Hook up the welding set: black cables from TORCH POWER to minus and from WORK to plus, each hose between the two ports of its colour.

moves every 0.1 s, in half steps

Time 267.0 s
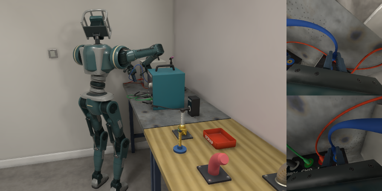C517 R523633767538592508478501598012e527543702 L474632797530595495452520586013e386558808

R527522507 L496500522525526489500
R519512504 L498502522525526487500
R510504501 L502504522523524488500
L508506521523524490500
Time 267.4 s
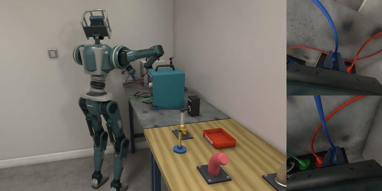C517 R527635768538592508478500598012e527545703 L475633802539592505471507595013e382557809

L518512522519518492500
L526516518512512495500e518506494
L525514512506506497500e520504494
L519508506e518504494
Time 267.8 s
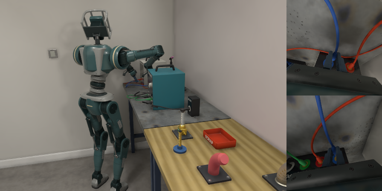C517 R527636768538592508478500598012e527546702 L480636805543590509479500598013e385558808

hold
L502500500
hold
hold
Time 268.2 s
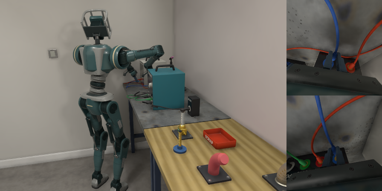C517 R527635768538592508478500598012e527545702 L480636805543590509479500598013e386559808

hold
hold
hold
hold
